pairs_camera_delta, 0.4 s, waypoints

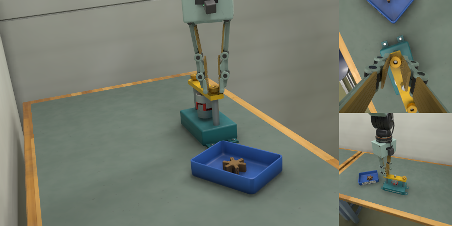R 112 -77 1171, 10 93 35, -98 4 18, 26. Camera 510, -10 -93 -35

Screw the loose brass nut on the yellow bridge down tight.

position x=+0 y=+0 z=+0 rotation rx=+0.7 ry=+4.9 rz=+2.0 grip=-8
